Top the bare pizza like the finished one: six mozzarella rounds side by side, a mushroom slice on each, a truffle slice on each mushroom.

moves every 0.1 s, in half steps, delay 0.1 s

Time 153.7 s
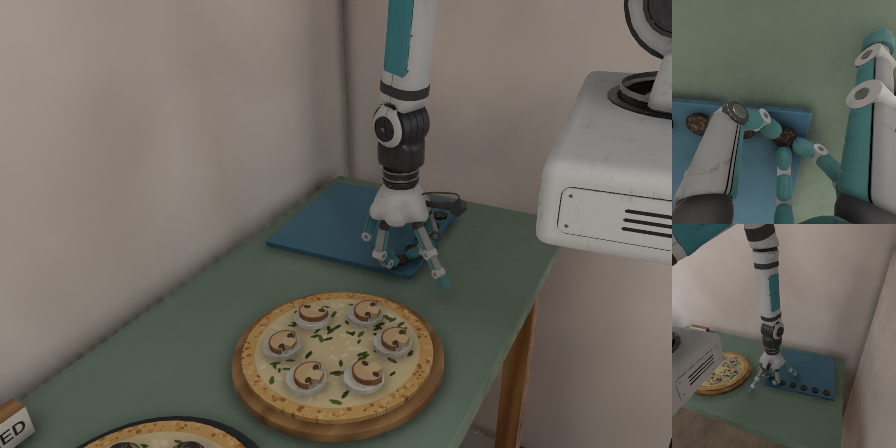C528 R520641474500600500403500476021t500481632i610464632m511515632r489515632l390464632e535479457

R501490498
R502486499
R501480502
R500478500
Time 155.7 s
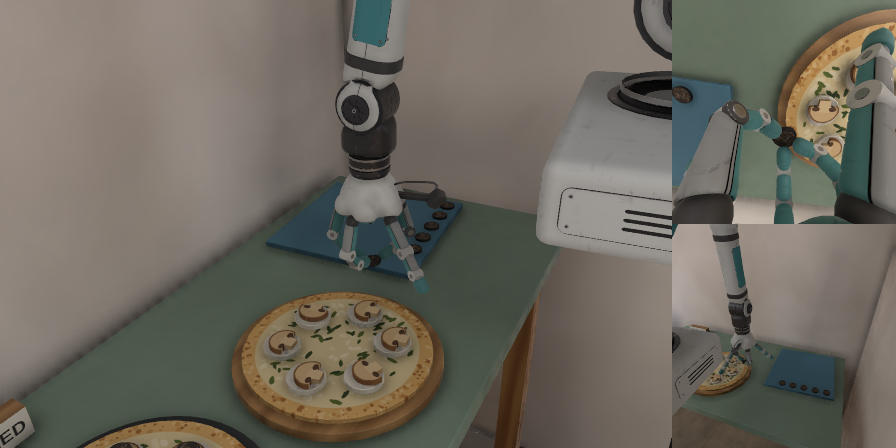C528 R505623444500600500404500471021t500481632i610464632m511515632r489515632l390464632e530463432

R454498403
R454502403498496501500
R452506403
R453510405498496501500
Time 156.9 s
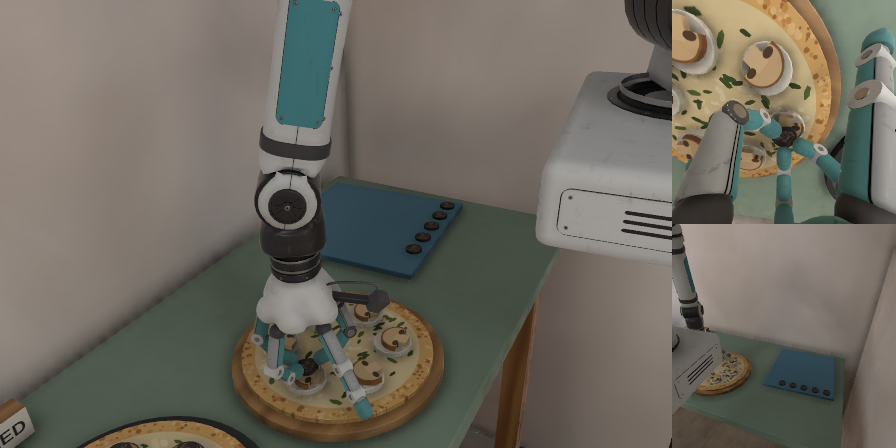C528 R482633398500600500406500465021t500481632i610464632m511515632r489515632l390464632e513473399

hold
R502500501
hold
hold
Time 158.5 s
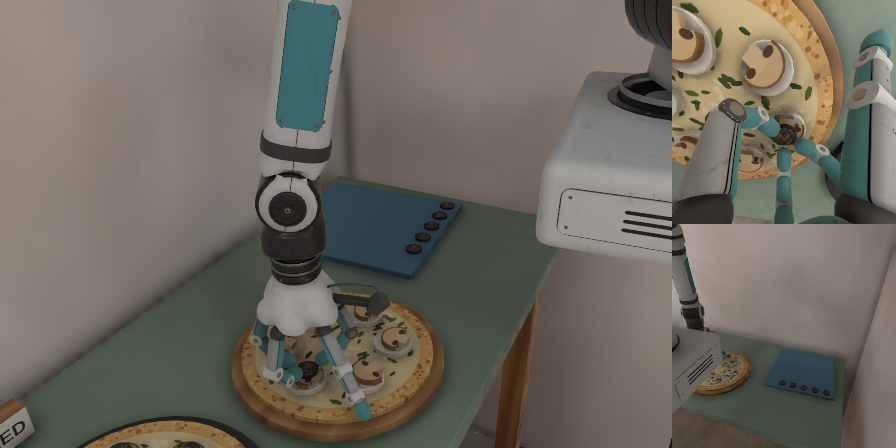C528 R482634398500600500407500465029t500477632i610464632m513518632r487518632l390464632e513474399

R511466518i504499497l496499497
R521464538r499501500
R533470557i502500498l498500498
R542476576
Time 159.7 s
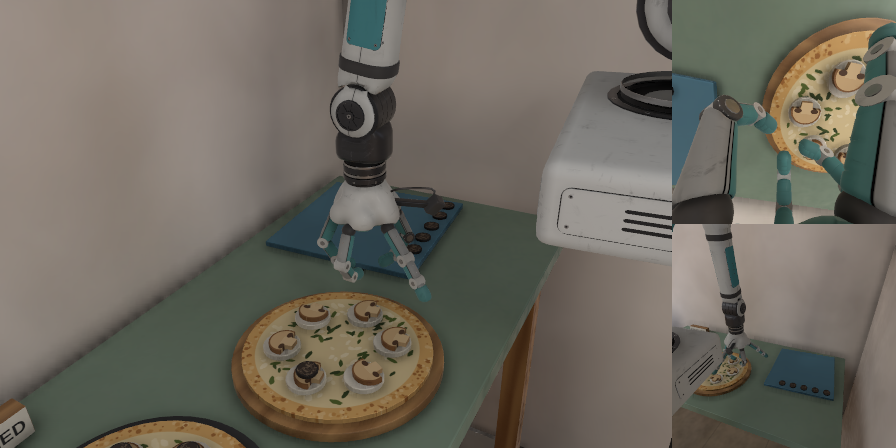C528 R505623442500600499406500465036t500474632i613464629m515521632r485521632l387464629e528462429

R550502592
R550504590
R547506589500502500500
R547512589
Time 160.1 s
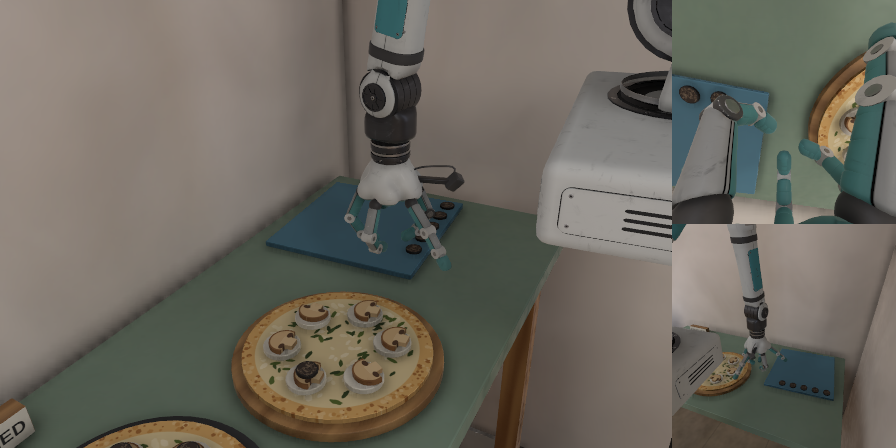C528 R515624462500600500406500466036t500474632i613464629m515521632r485521632l387464629e536463442

R547516587
R542522576
R533526559
R520528536502502499500
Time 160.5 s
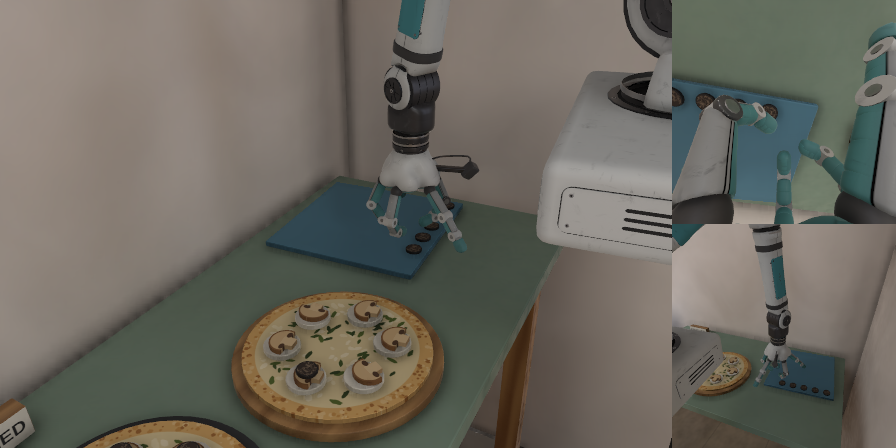C528 R525629480500600499406499467036t500474632i613464629m515521632r485521632l387464629e543468455

R511526518
R506518507
R502510501
hold
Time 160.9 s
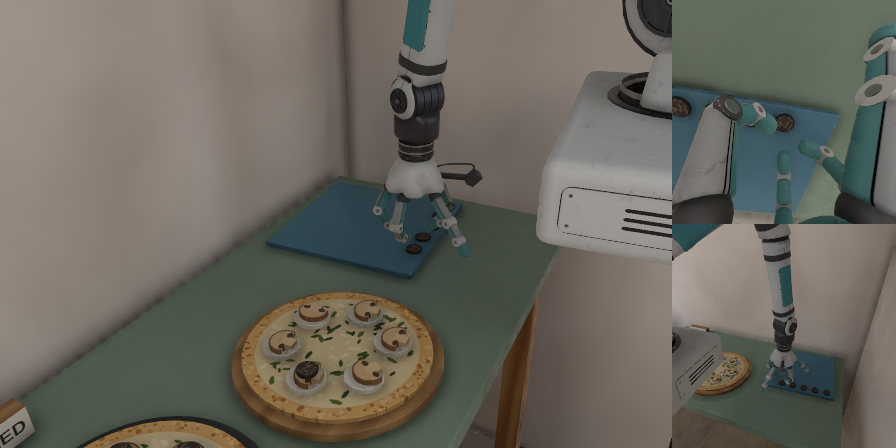C528 R527634484500600500405500468036t500474632i613464629m515521632r485521632l387464629e544473460

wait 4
R501498498
hold
hold
hold
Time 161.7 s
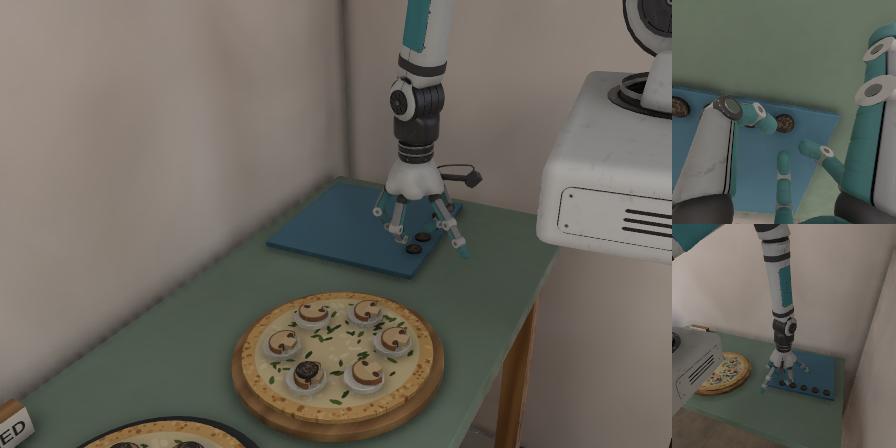C528 R527634484500600500405500468036t500474632i613464629m515521632r485521632l387464629e544474460

R499518498
R499536498
R501536498
R502526499
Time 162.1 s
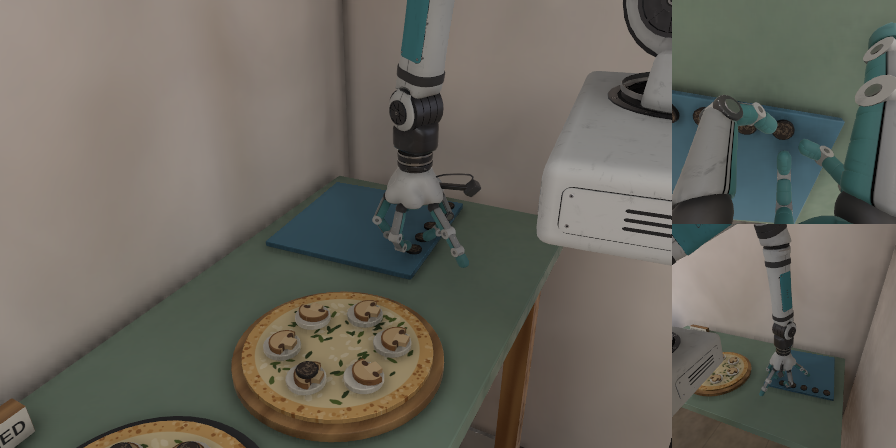C528 R526639484500600500405500468036t500474632i613464629m515521632r485521632l387464629e542477462

R502518499
R501514498
hold
R501504498t500500501
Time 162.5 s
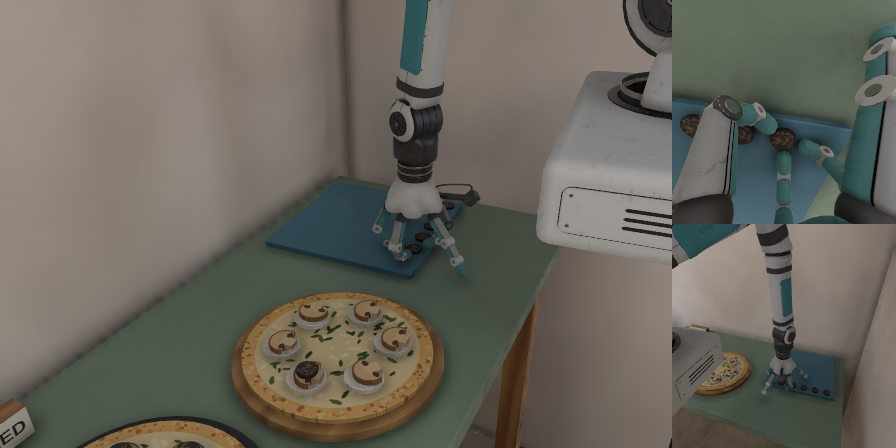C528 R526643484500600500405500468035t500474632i613464629m515521632r485521632l387464629e541481464

hold
Rm501500501r500501501
Rt500501501m500499501r501500501
Rt500504501m498497501r503497501
Rt500507501m496494501r505494501
Rt500510501m494492501r506492501
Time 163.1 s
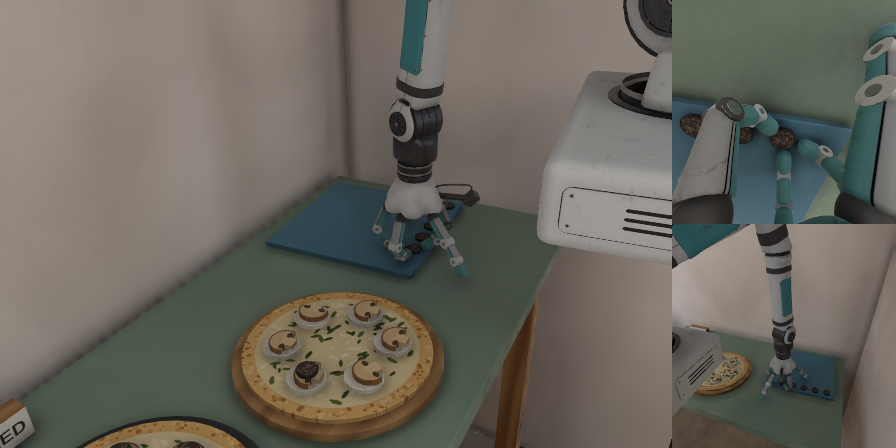C528 R526643484500600500405500468028t500479632i613464629m513518632r487518632l387464629e541481464

Rt500499500i499500501m499500500r499500500l501500501
Rt500500499i497501502m499499500r500499500l503501502
Rt500501499i497501503r501499499l503501503
Ri497501502l503501502
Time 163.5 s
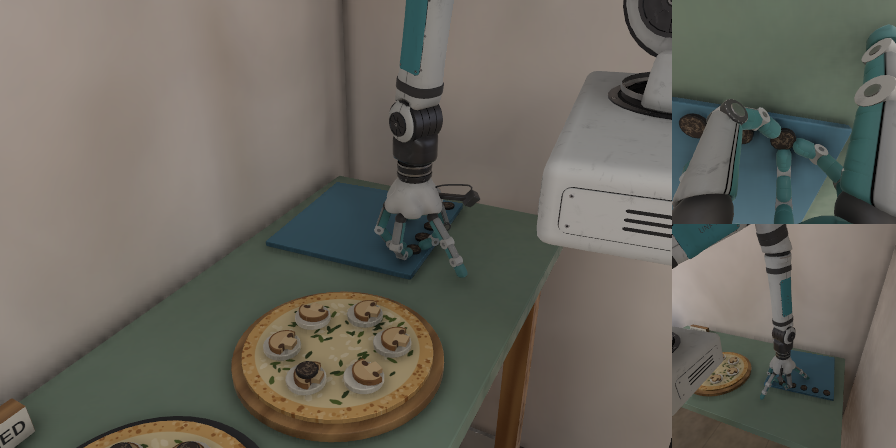C528 R526643484500600500405500468022t500481632i611464631m511515632r489516632l389464631e541481464

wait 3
R504502499
R504500499
Rt500501500
R502498499
hold
R502498499
R501496498
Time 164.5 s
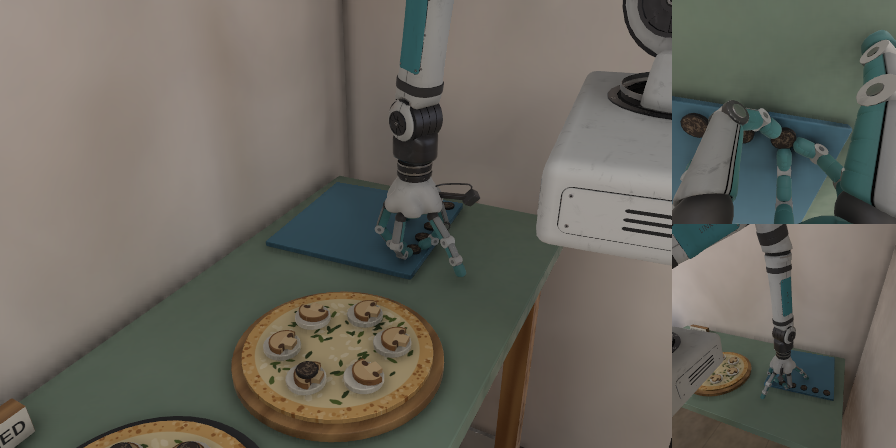C528 R526642484500600500405500468022t500481632i609465632m511516633r489516632l391465632e541481464

hold
R502496499
hold
hold
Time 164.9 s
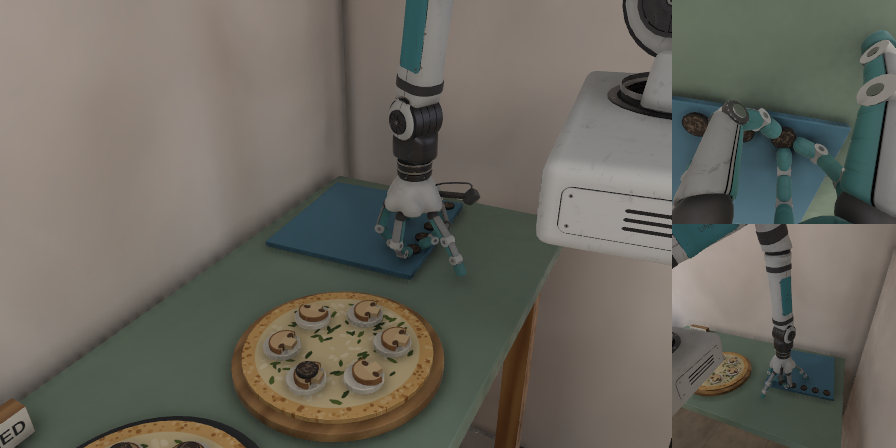C528 R526642484500600500405500468022t500481632i609465632m511516633r489516632l391465632e541480463

R502496499
Rm499499499
R501496498
R501496498
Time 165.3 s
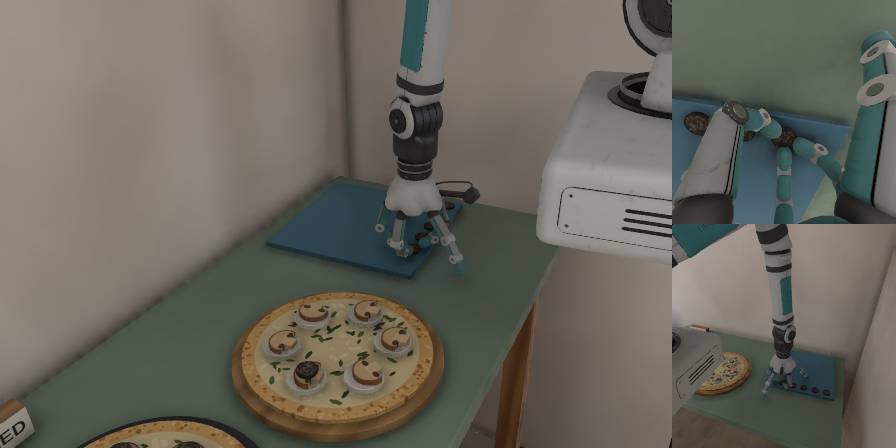C528 R526641484500600500405500468021t500482632i609465632m511515633r489515632l391465632e541480463

R502496499
R502496499
R502494499
R502490499
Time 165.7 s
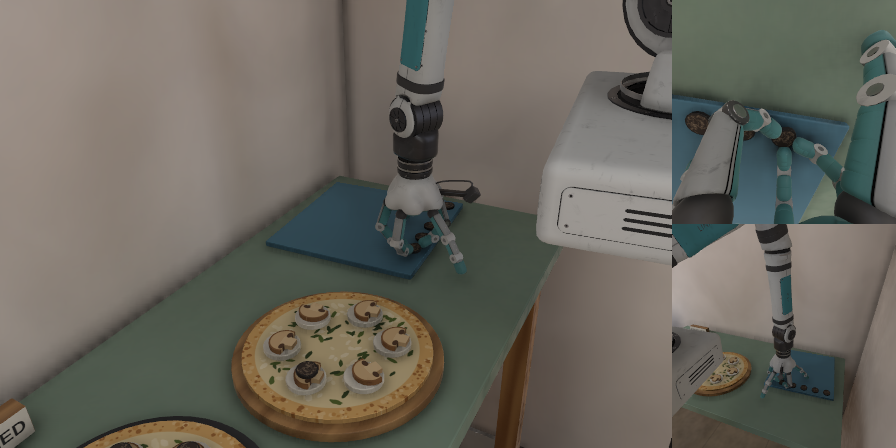C528 R526641484500600500405500468021t500482632i609465632m511515632r489515632l391465632e541480463

R502486499
R501480498
R501478498
R500484500
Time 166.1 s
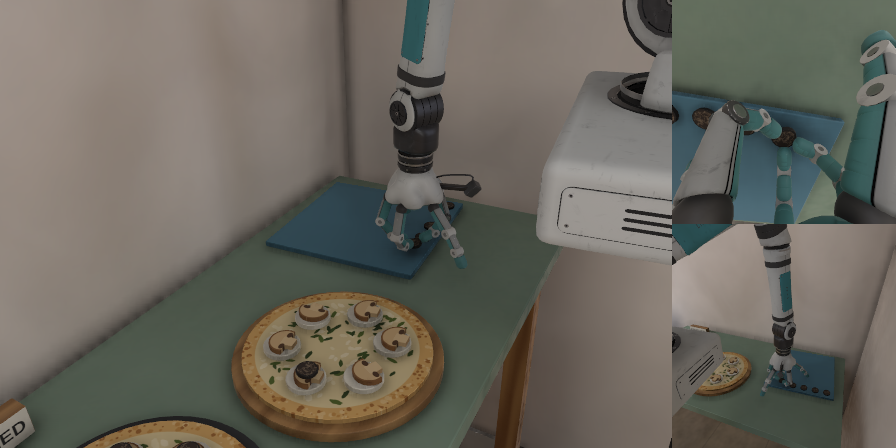C528 R527637484500600500405500468021t500482632i609465632m511515632r489515632l391465632e542477462

hold
R502498499
hold
R502496499
R501486498500498500500
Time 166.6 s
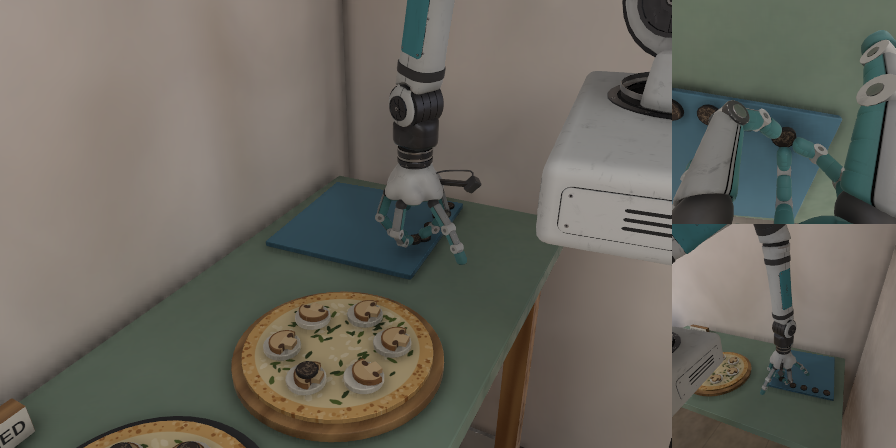C528 R526636484500600500405500468021t500482632i609465632m511515632r489515632l391465632e543475461

R500474494
R497464480500496500500
R494458464500494500500
R490462441500494500500
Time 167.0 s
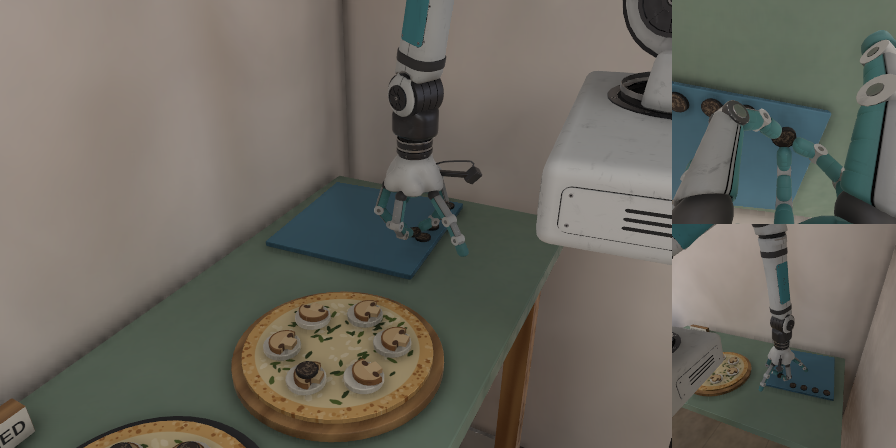C528 R526630481500600500406500465021t500482632i609465632m511515632r489515632l391465632e544471458

R484468421500494500500
R481478408500494500500
R480484400500494500500
R479490396498494501500
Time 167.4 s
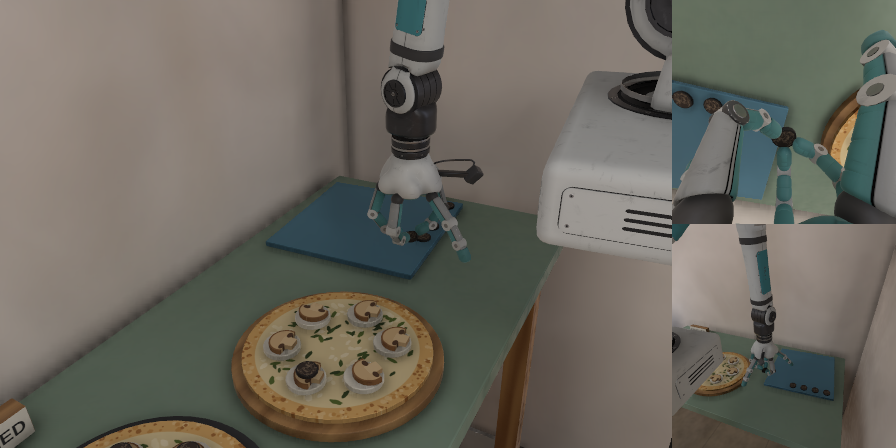C528 R522624463500600500408500461021t500482632i609465632m511515632r489515632l391465632e541463447

R479496394498494501500
R481500395500494500500
R481502395500494500500
R479508396498494501500
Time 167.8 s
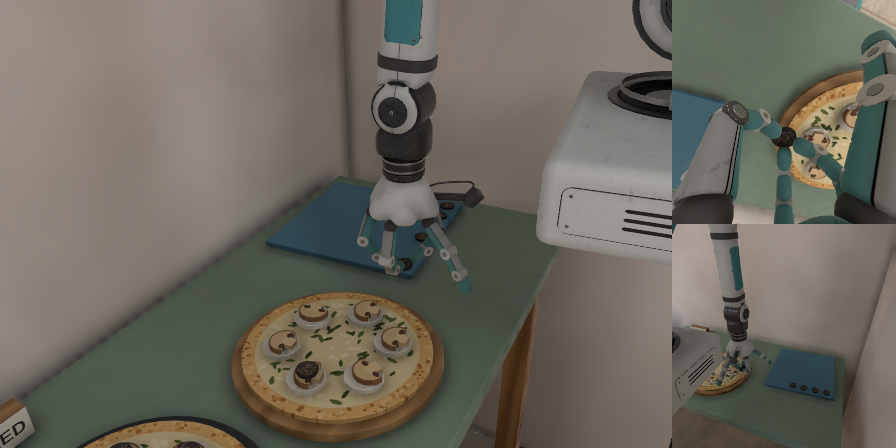C528 R517624440500600501410501457021t500482632i609465632m511515632r489515632l391465632e533461433

R480514400498494501500
R485522415500494500500
R488526433500494500500
R490528455
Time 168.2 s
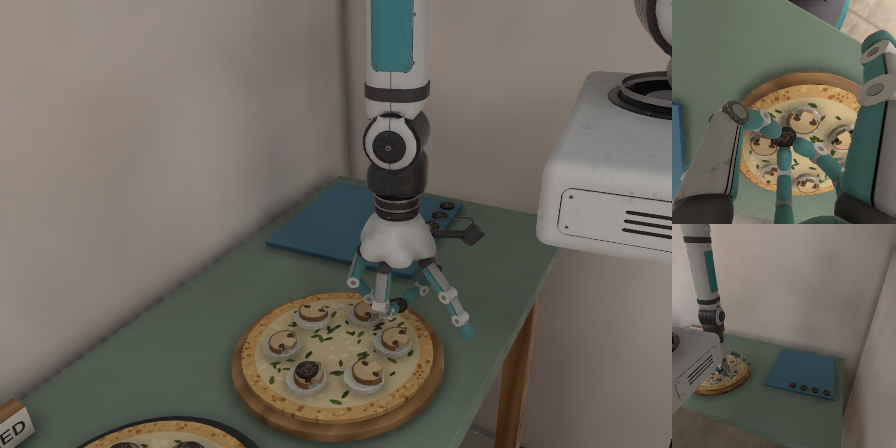C528 R513629418500600500412500452021t500482632i609465632m511515632r489515632l391465632e522465416

R493526475500496500500
R495520491
R499514498
R502508501
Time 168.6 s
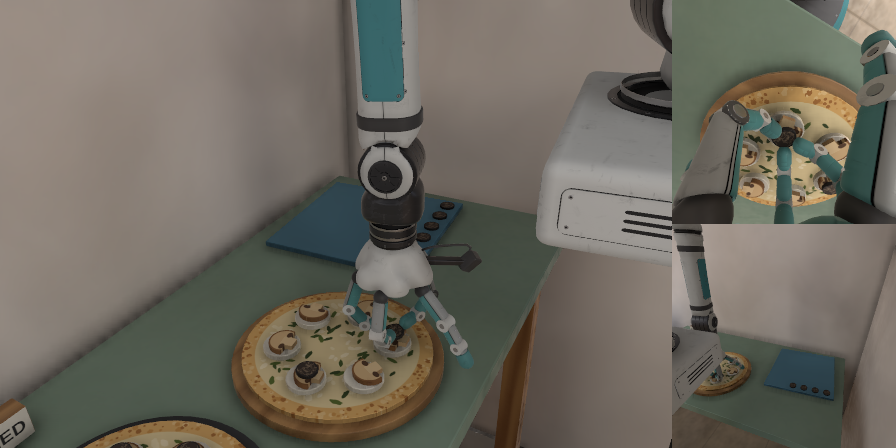C528 R512633415501600500413501451021t500482632i609465632m511515632r489515632l391465632e518469413

R502506501
R502502501499498502500
hold
R502498501500500500500
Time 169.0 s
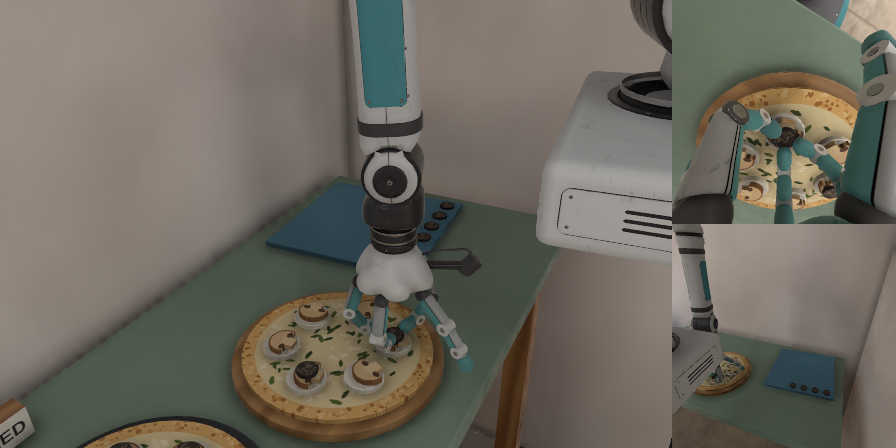C528 R512635415500600500413500450021t500482632i609465632m511515632r489515632l391465632e516470414

hold
hold
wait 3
R503500503
hold
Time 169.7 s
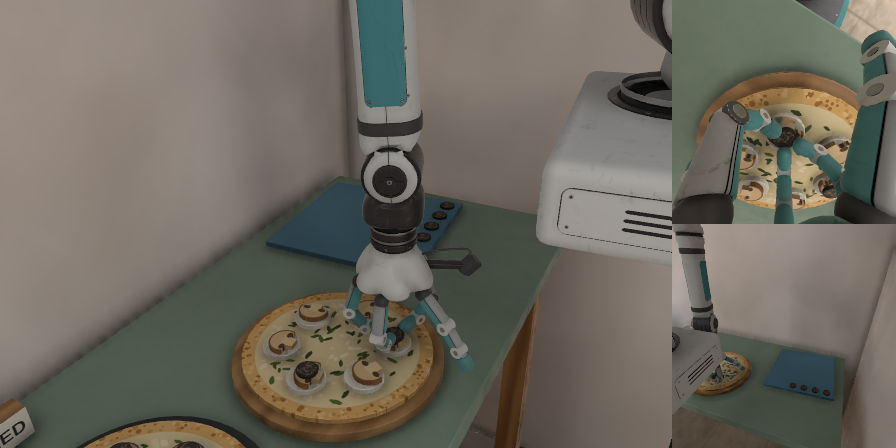C528 R512635415500600500413500450021t500482632i609465632m511515632r489515632l391465632e516470414

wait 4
R502498499
R502496499t500499500m501501500r499500500l499500500
R502492501t500495500i503499498m503503500r497503500l497499498
R503486503t500493500i504498497m504505500r496506500
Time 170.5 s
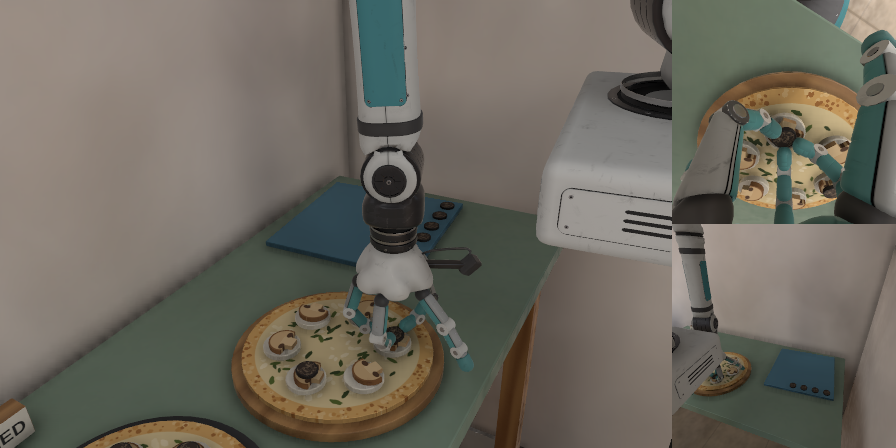C528 R512634415500600500413500450021t500481632i609465632m511515632r489515632l391465632e517470414

R505476509i502499498m504505500l498499498
R507468519i501499499
R513468540
R519472561
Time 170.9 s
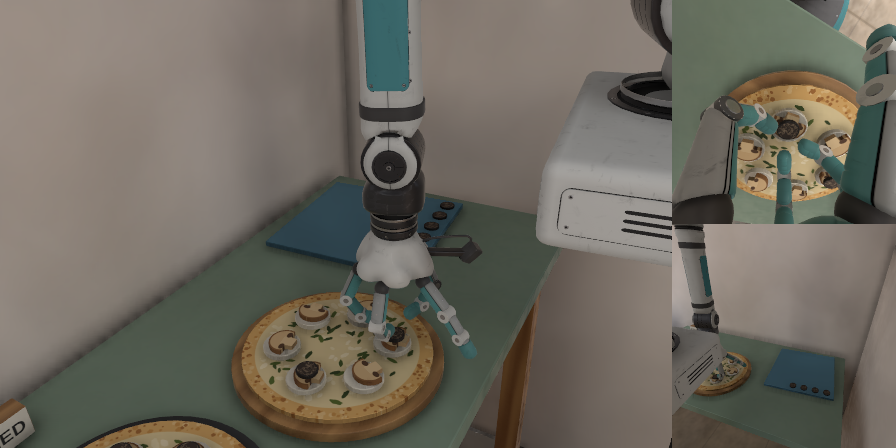C528 R512629418500600500413500450035t500475632i612463629m515521632r485521632l388464629e522464417

R524478578500502500500
R525484589
R524488595
R525490597
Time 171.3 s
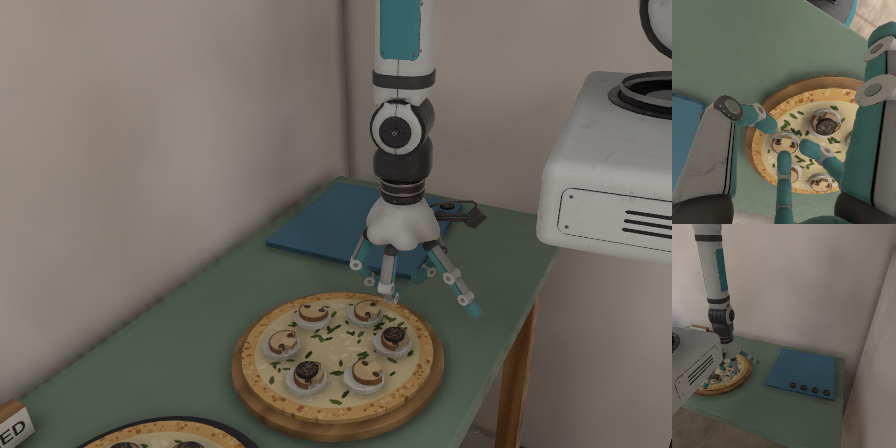C528 R517625433500600500413500451036t500474632i613463629m516521632r485521632l388464629e528462427

R525494597
R527496596
R526500594500502500500
R526502594
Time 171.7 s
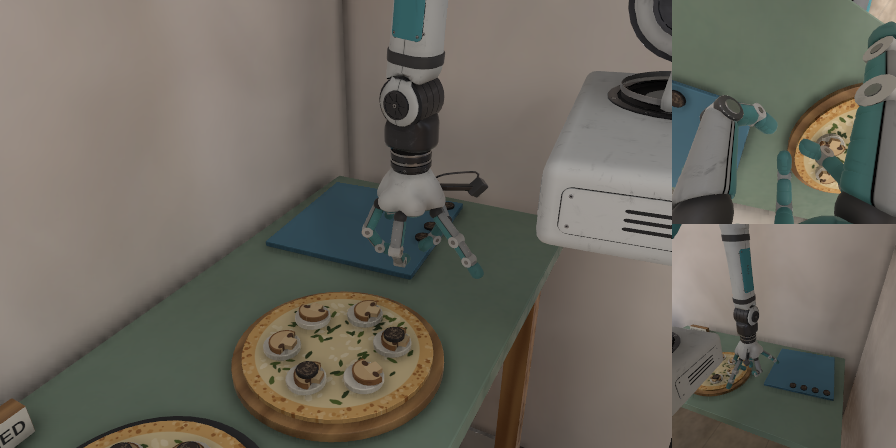C528 R522624454500600500413500451036t500474632i613463629m516521632r485521632l388463629e537462441

R526502594
R526504594
R526510594
R525514591
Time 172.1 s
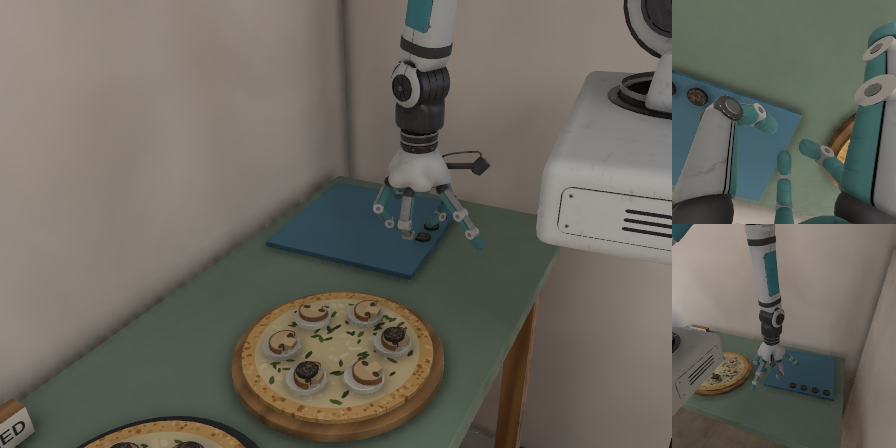C528 R527625475500600499412499452036t500474632i613463629m516521632r485521632l388463629e545465453

R521520577
R519526559502502499500
R513528538
R506524521
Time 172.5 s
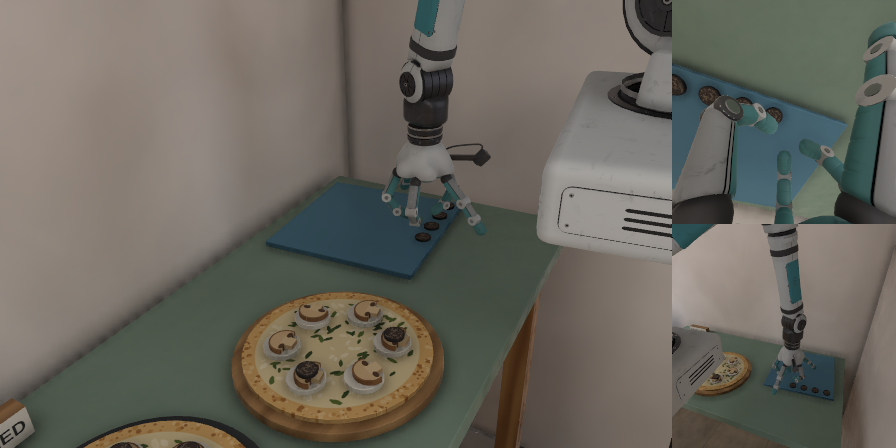C528 R532631493500600499412500452036t500474632i613463629m516521632r485521632l388463629e550473464

R502516508
R502508499
R501502498
R501500498
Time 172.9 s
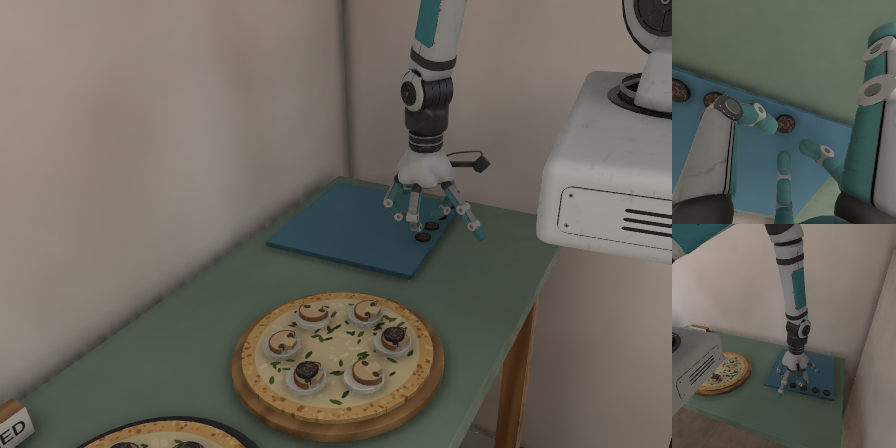C528 R532634495500600500412500452036t500474632i613463629m516521632r485521632l388463629e549475465

hold
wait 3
R501498496
hold
hold
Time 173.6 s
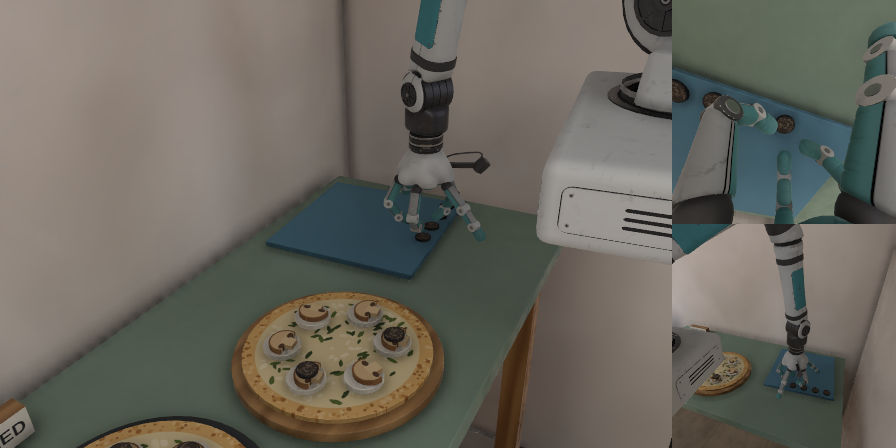C528 R532634495500600500412500452036t500474632i613463629m516521632r485521632l388463629e549475465

hold
R499516498
R497532497
R499534498
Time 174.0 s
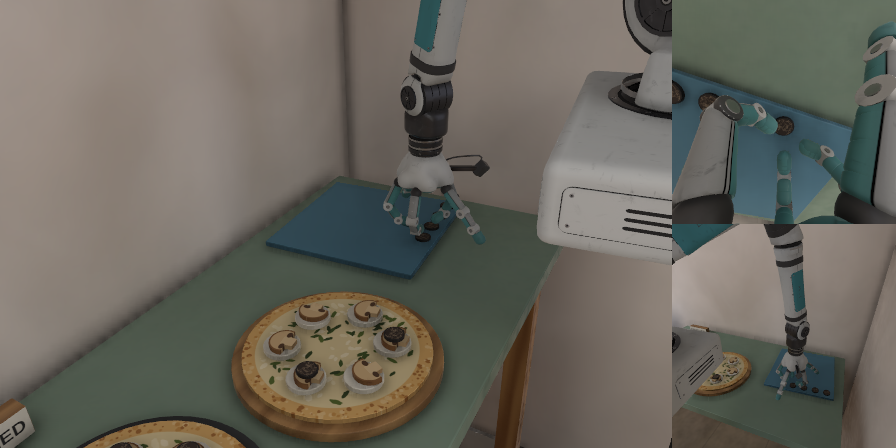C528 R532637494500600500412500452036t500474632i613463629m516521632r485521632l388463629e549476466

R500524500
R501518498
R501514498
R502508499
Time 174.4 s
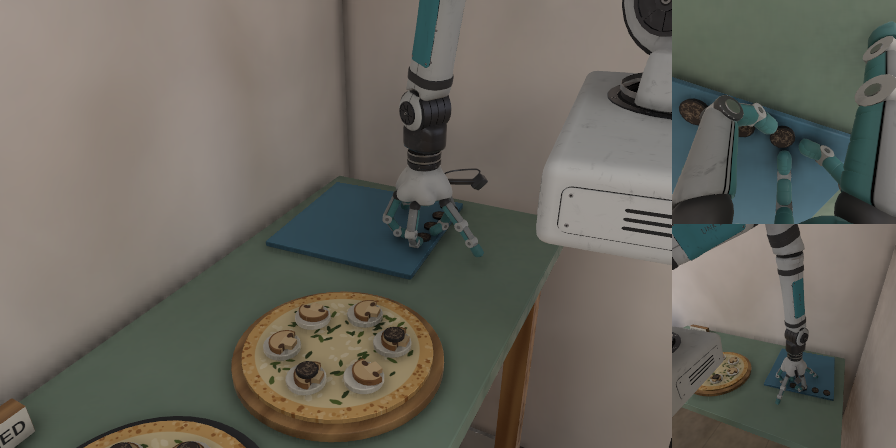C528 R532642494500600500412500452036t500474632i613463629m516521632r485521632l388463629e547482468

Rr499500501
Rt500499501m500500501
hold
Rt500501501m499500501r500499501
Rt500505501m497497501r502496501
Rt500508501m495494501r504494501
Rt500509500m494492500r506492500
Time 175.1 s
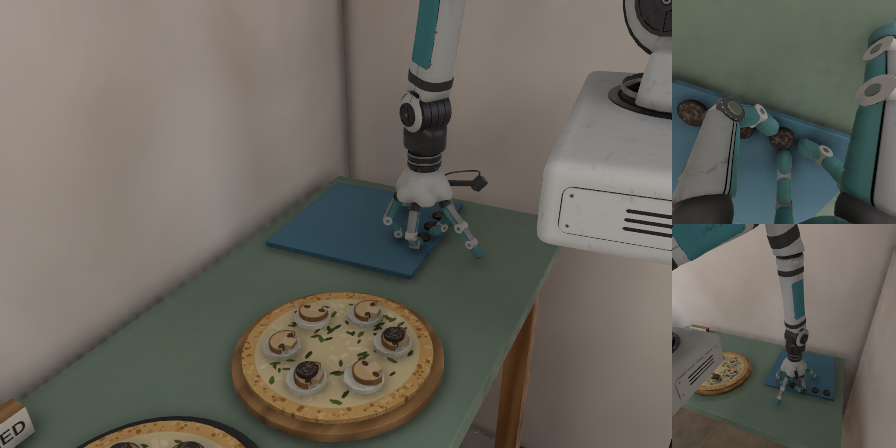C528 R532643494500600500412500452030t500478632i613463629m514519632r487519632l388463629e547482468

Rt500504500m497496500r503496500
Rm497496500r503496500
Ri499501501m499499499r501499499l501500501
Ri498501502l502501502
Ri497501503l503501503
Ri497501503
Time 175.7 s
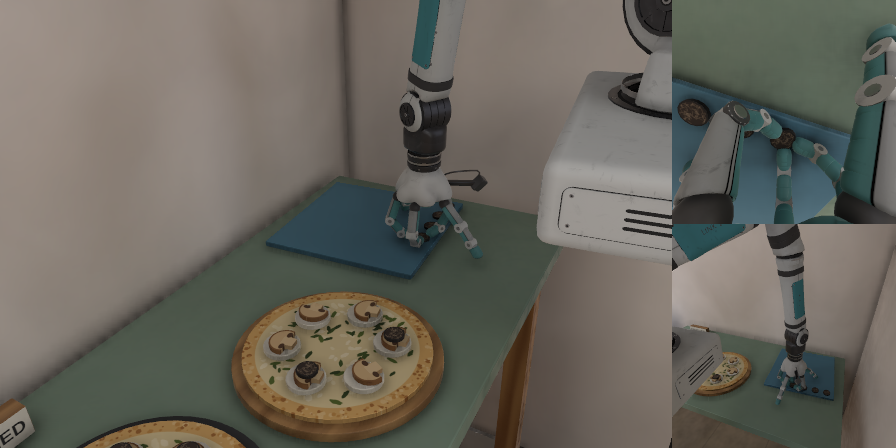C528 R532642494500600500412500452021t500482632i611464630m511515632r489515632l389464631e547482468

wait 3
R501502498
R501500498
R501498498
Rl501500501
R502496499
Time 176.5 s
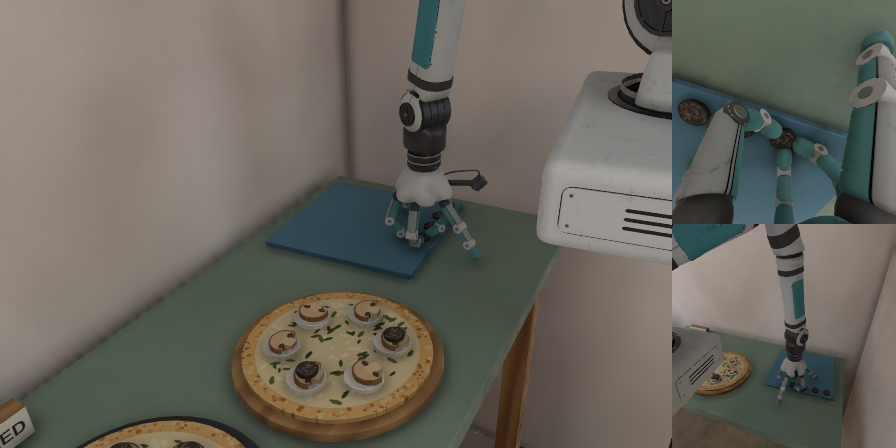C528 R532642494500600500412500453021t500482633i609464633m511515632r489516633l391464632e547482468

hold
R502496499l499500499
hold
Rl499500499
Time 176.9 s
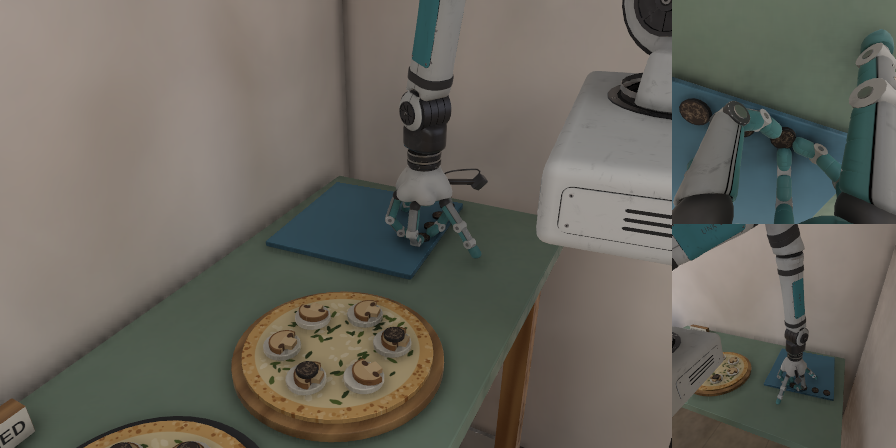C528 R532642494500600500412500452021t500482633i609464633m511515632r489516633l391465633e547482468

R501496498l501500501
hold
R502496499
Rl499500499
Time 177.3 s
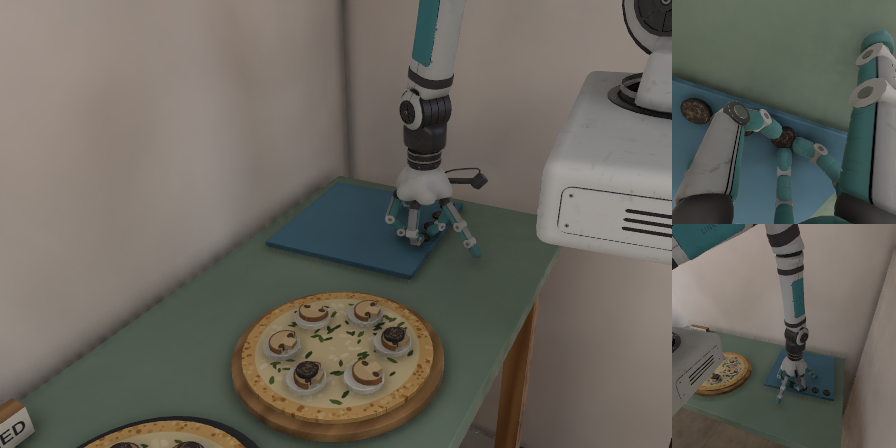C528 R532641494500600500412500452021t500482633i609464633m511515632r489515633l391464633e547481468

R502496499
R501496498
R501496498
R501496498
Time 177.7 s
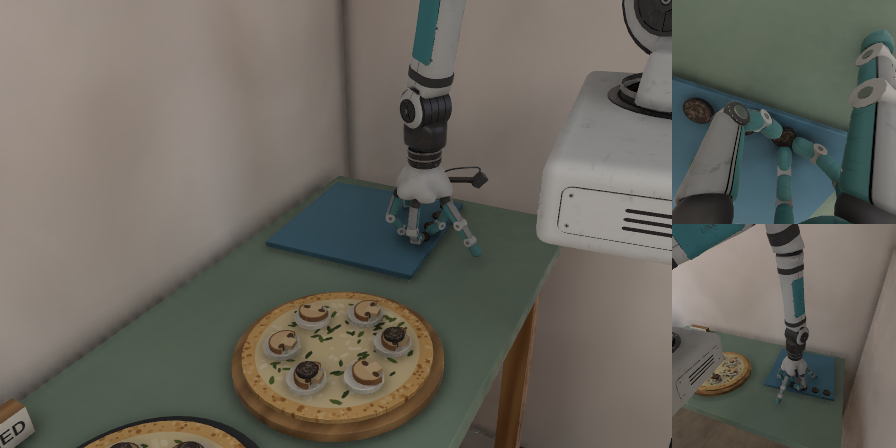C528 R532641494500600500412500452020t500483633i609464633m511515632r489515632l392465634e547481468

R501494498
R502490499
R502486499
R501480498
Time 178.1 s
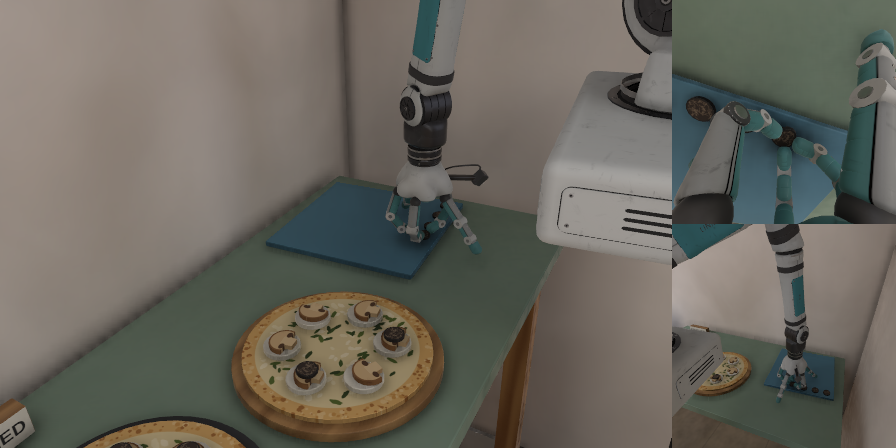C528 R532639494500600500412500452020t500483633i609464633m511515632r489515632l392465634e547480467

R501476498
R500484500
R500494500
hold
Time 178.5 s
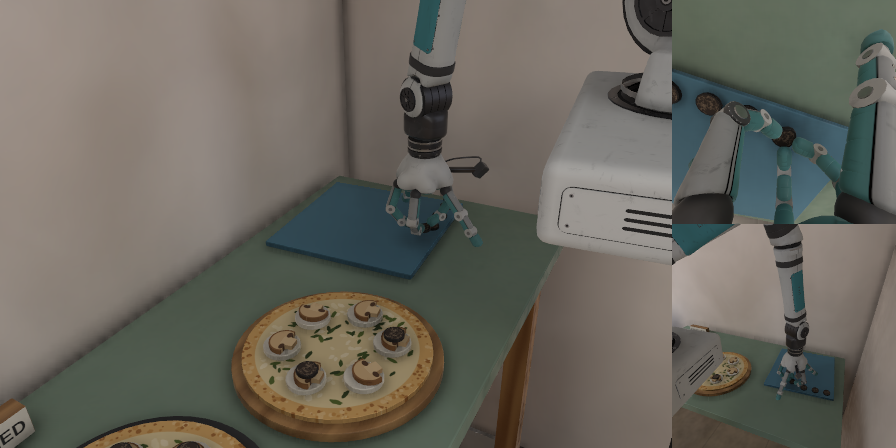C528 R532636494500600500412500452020t500483633i609464633m511515632r489515632l392465634e548477466

hold
R499486498
R498472492
R488462480500498500500
R478460467
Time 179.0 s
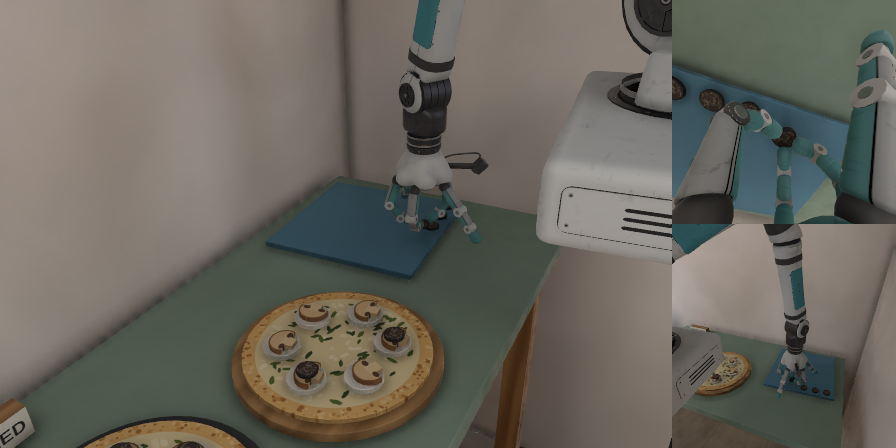C528 R531633494500600500412500453020t500483633i609464633m511515632r489515632l392465634e549475464

R463462448500498500500
R450468433
R442476419500498500500
R437484414498496501500
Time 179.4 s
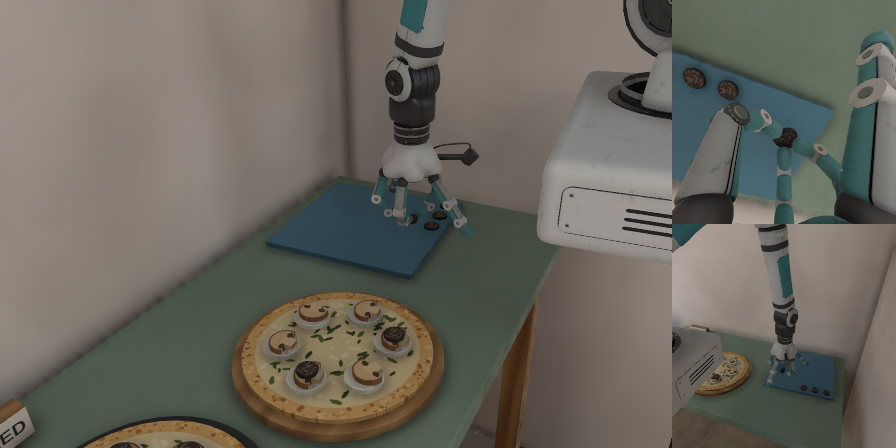C528 R524625483500600500413500451020t500483633i609464633m511515632r489515632l392465634e545467455

R434488412
R436492412
R435494410501498502500
R435496410
